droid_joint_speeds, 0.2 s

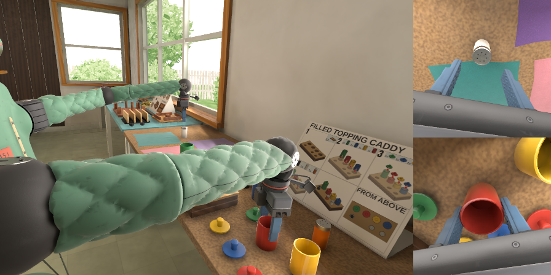R joints 102 40 -105 79 -80 85 -142, 926 -287 833, 0 0 -100, 0 -100 0, 57. L joints 99 75 -89 87 92 -100 11, 738 699 909, 0 0 -100, 0 -100 0, 65. Torso joints 457. Base. Camera 676 -787 1235, 14 95 -29, 99 -13 5

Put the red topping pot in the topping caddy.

[0.03, 0.00, 0.02, 0.00, 0.02, 0.05, 0.00, 0.57, 0.00, 0.00, 0.00, 0.00, 0.00, 0.00, 0.00, 0.41, 0.000, 0.000, 0.000, 0.00]
